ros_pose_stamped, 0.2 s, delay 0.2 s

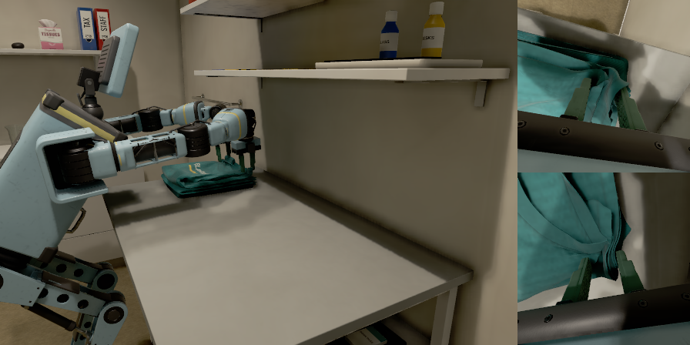R 704 -88 856, 9 5 -99, 100 1 9, 35. L 693 114 858, 10 0 -100, 100 -1 10, 35. Base. Camera 31 -1339 1236, 48 83 -27, 86 -50 0
right_pose: {position: {x: 0.7044, y: -0.0878, z: 0.8559}, orientation: {x: 0.703, y: 0.710, z: 0.050, w: 0.015}}
right_gripper: {position: 0.0349}
left_pose: {position: {x: 0.6930, y: 0.1135, z: 0.8576}, orientation: {x: 0.710, y: 0.703, z: 0.036, w: 0.034}}
left_gripper: {position: 0.0350}
base: {forward: 0.0000, left: 0.0000, turn_left: 0.000}

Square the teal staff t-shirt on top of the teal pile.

right_pose: {position: {x: 0.7115, y: -0.0876, z: 0.8559}, orientation: {x: 0.702, y: 0.710, z: 0.058, w: 0.023}}
left_pose: {position: {x: 0.7000, y: 0.1132, z: 0.8585}, orientation: {x: 0.709, y: 0.702, z: 0.044, w: 0.041}}
base: {forward: -0.0002, left: 0.0000, turn_left: 0.000}
